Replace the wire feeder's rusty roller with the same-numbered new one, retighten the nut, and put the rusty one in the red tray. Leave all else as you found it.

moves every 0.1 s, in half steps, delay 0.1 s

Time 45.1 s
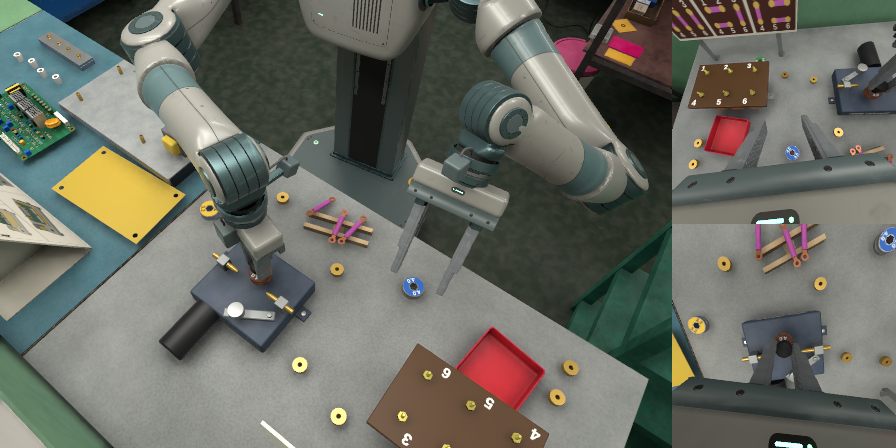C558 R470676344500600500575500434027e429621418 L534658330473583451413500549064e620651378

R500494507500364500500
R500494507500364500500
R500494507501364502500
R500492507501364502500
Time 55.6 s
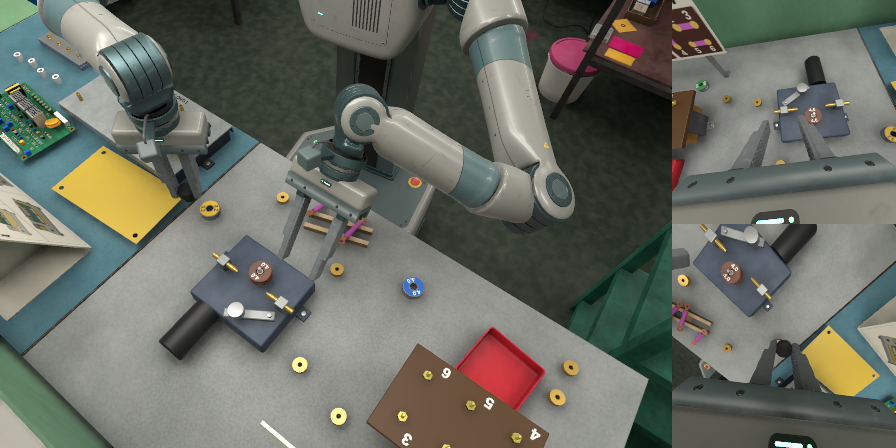C558 R433664377500600500400500501027e383610448 L482667340466581452419500559053e577651365

R453496545501512502500 L425538518499506503500
R478496525501508502500 L458550510
L483554504
L497546502498500501500
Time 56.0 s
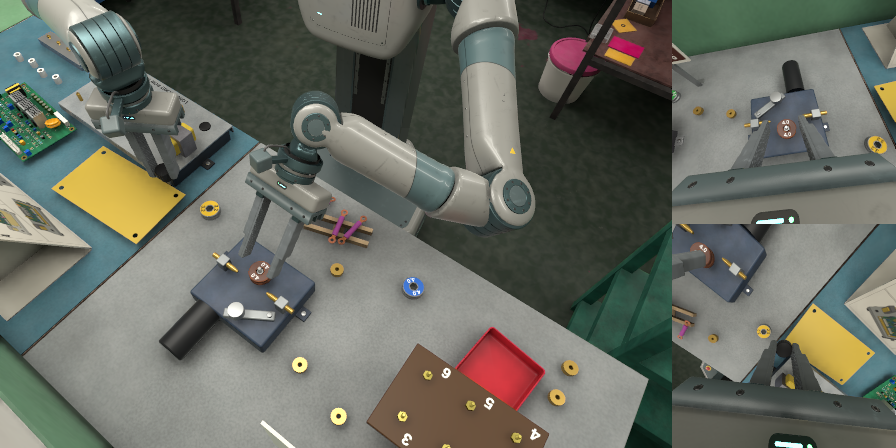C558 R425663385500600500400500509027e378610454 L469676343464581453421500561053e570656366

R501498502 L501532502
L501516502
hold
hold
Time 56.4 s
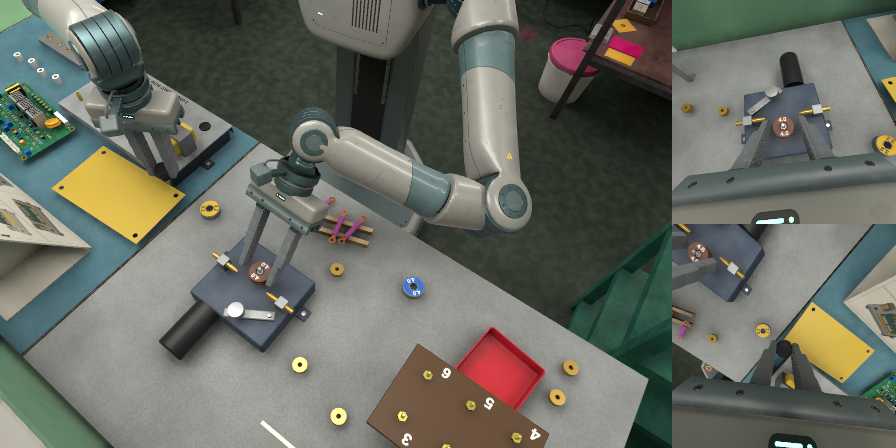C558 R425663385500600500400500509027e378610454 L469681343464580453421500561053e571659367

L501498502500500500460
L501498502500500500460
L501498504500500500460
hold
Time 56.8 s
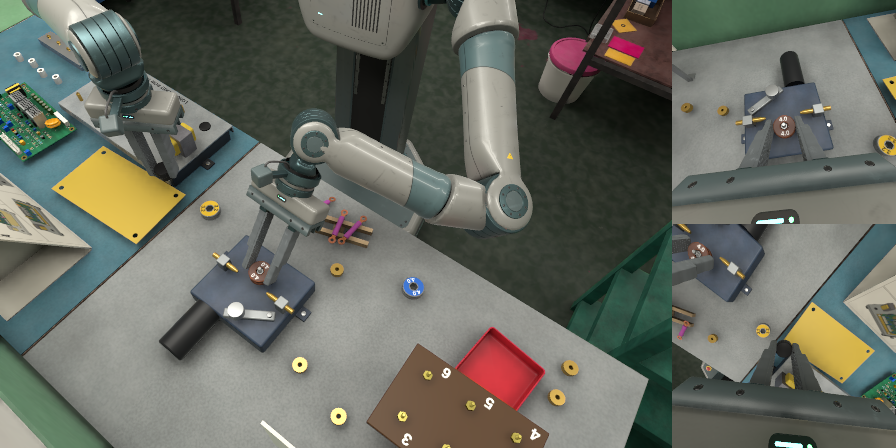C558 R425663385500600500400500509027e378610454 L469681343464580453421500561039e571659367

L499498503
hold
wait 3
R502498499
hold
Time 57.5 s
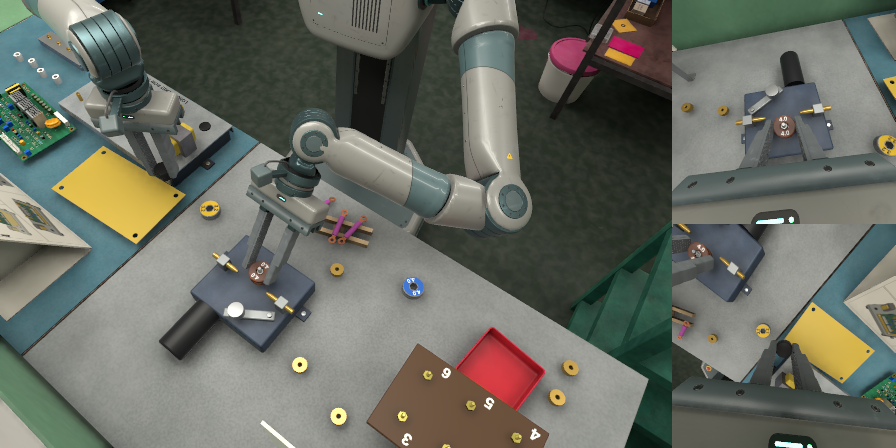C558 R425663385500600500400500509027e378610454 L469681343464580453421500561039e571659367

hold
hold
L499490503
L499482503
L499468503
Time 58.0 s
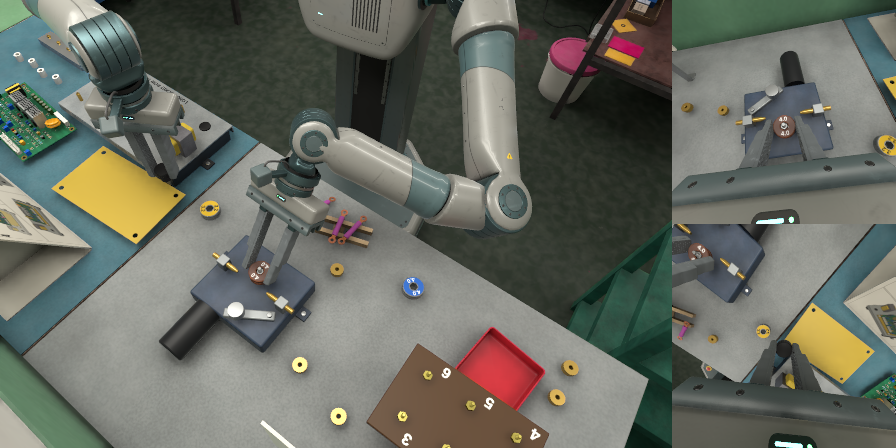C558 R425663384500600500400500509027e378610454 L469680343464581453421500561039e571659367

L499460503
R501498504 L499454503
L504454502
L516468499
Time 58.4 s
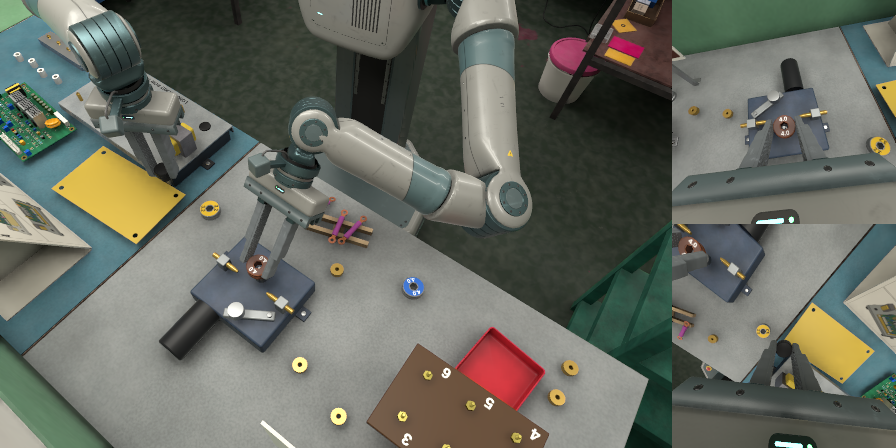C558 R425663385500600500400500509027e378610454 L469673343464580453421500561039e569655366

L533482492
L565490482
L594494474
L614494467500498500500
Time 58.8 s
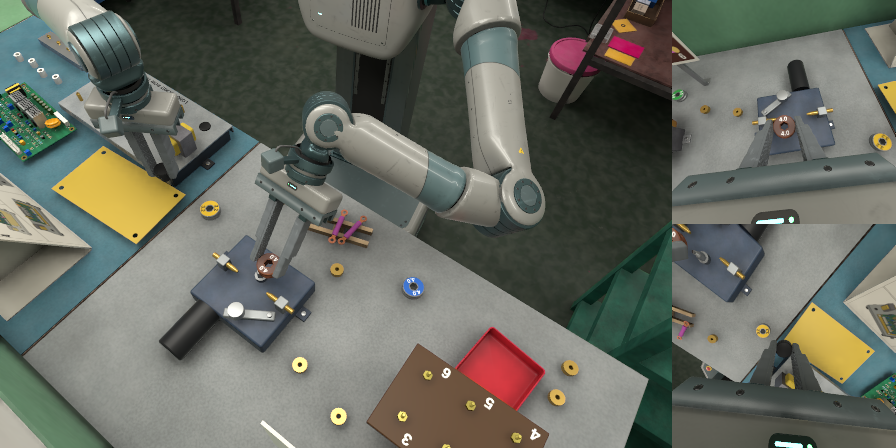C558 R425663385500600500400500509027e378610454 L478671340464580453421500561039e579653366

L621494467
L624492465500498500500
L624496465500498500500
L623504466500498500500
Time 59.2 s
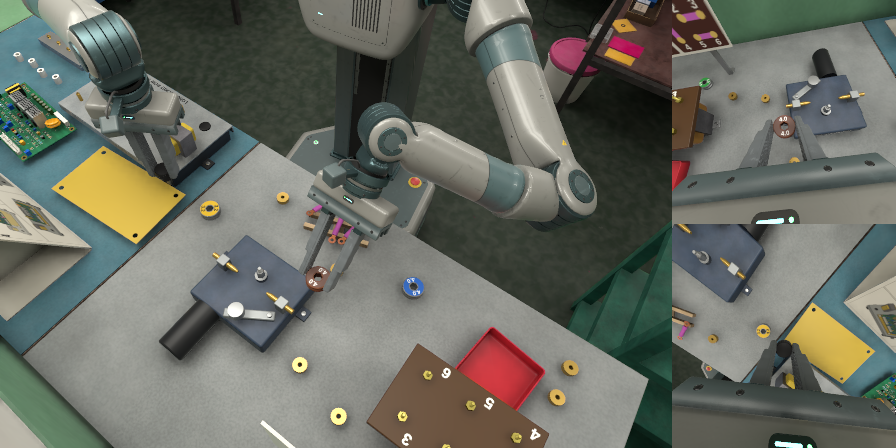C558 R425663385500600500400500509027e378610454 L500670334464580452420500560039e602652370

L623514466500496500500
L620522466
L618530467
L616534468499498498500
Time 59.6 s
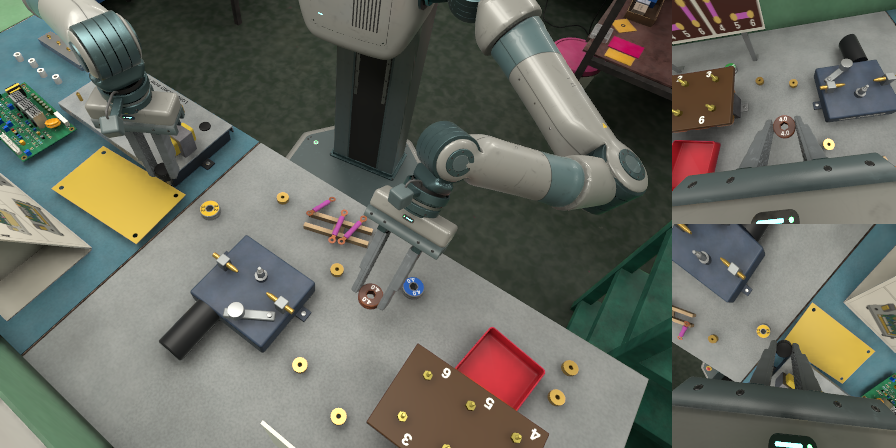C558 R425663385500600500400500509027e378610454 L522674327464580452419499559039e623649379

L610540470e595472560
L589550475e575478552
L563560483500498500500
L536564492
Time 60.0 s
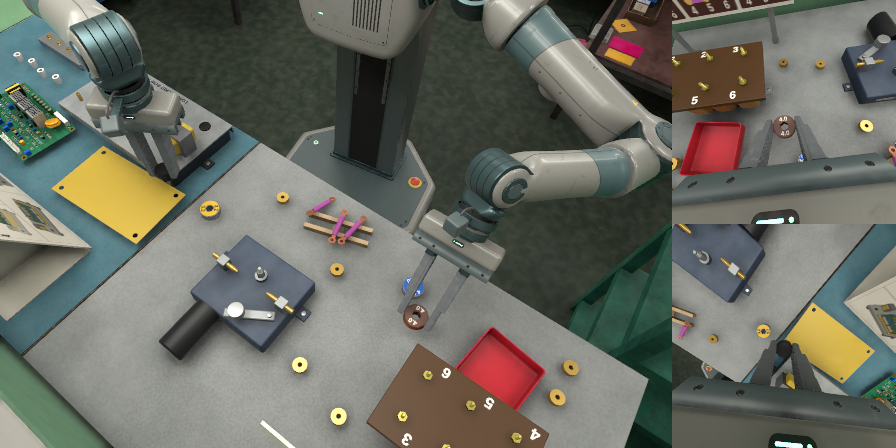C558 R425663385500600500400500509027e378610454 L539683322465580452419500558039e638645389

L516558499
L504542502
L499524503500500500518
hold
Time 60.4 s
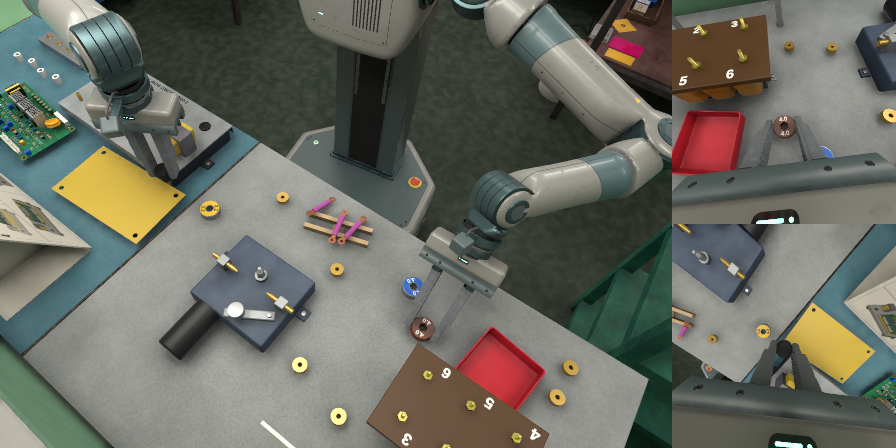C558 R425663384500600500400500509027e378610454 L541692322465580452418500558039e640647392

hold
hold
L498498501
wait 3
L499488503
L499474503
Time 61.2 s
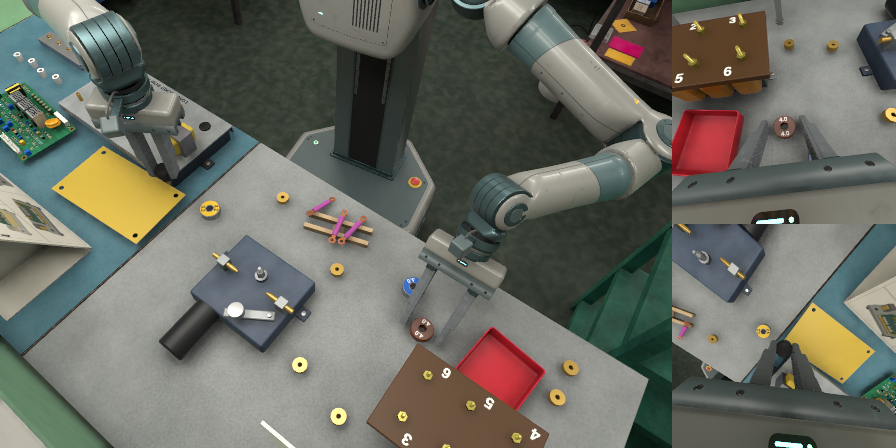C558 R425663384500600500400500509027e378610454 L541693322465580452418500558057e640647392

L499454506
L499438513500500500504
L497432531500498500500
L495438552502496499500
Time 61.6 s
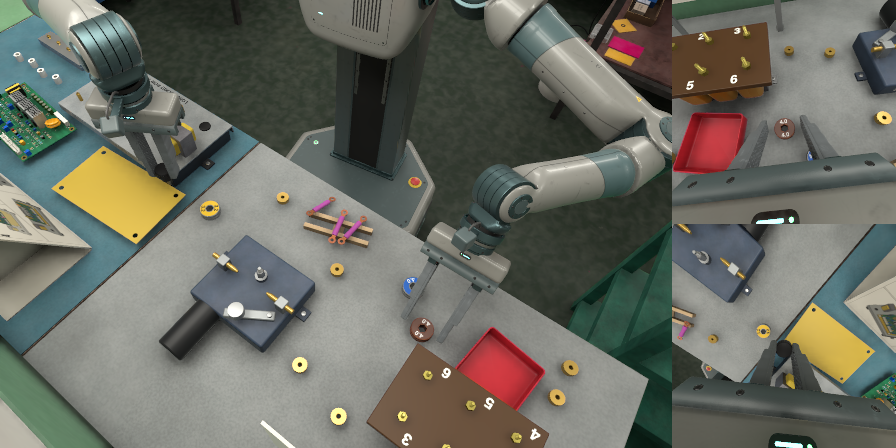C558 R425663384500600500400500509027e378610454 L541685323465580452418500558061e640644391

L491456575502496496500
L490472587504494495500
L491488582
L494500565503496498500
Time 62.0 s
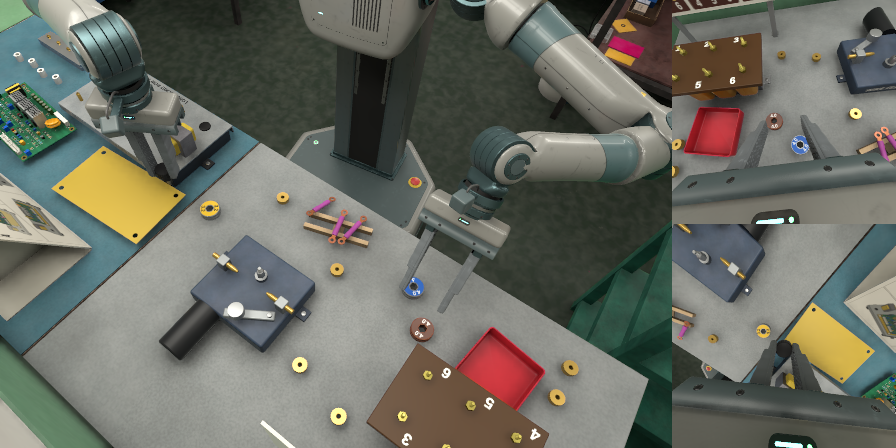C558 R425663385500600500400500509027e378610454 L539677335468582452417500555061e640643390

L496506539
L498508521
hold
hold
